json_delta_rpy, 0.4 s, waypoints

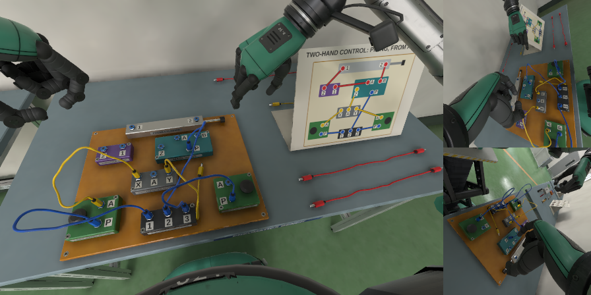R 406 -145 1063, 22 2 -97, -30 95 -6, 44, tips 16 6 122, 15 88 123, 6 43 74, -10 40 66, -22 39 59. L 335 155 1137, 0 0 -100, -58 82 1, 6, tips 17 -32 107, 18 -62 108, 7 -43 74, -10 -40 66, -21 -39 60. Base. Head -11 49. Camera 117 -15 1316, 57 -13 -81, -20 -98 2

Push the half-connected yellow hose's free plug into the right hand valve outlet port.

{"right": {"grip": 0.20, "thumb": {"thumb_x": 1.3, "thumb_y": 17.7, "thumb_z": -15.4}, "index": {"index_x": 2.1, "index_y": -18.1, "index_z": -15.5}, "middle": {"middle_x": 0.0, "middle_y": 0.0, "middle_z": -0.1}, "ring": {"ring_x": 0.0, "ring_y": 0.0, "ring_z": 0.1}, "little": {"little_x": 0.2, "little_y": 0.0, "little_z": 0.0}}, "left": {"thumb": {"thumb_x": 0.0, "thumb_y": -0.1, "thumb_z": 0.0}, "index": {"index_x": 0.0, "index_y": 0.0, "index_z": -0.1}, "middle": {"middle_x": 0.0, "middle_y": -0.1, "middle_z": 0.2}, "ring": {"ring_x": 0.0, "ring_y": -0.8, "ring_z": -0.1}, "little": {"little_x": 0.7, "little_y": -0.3, "little_z": 0.5}}}
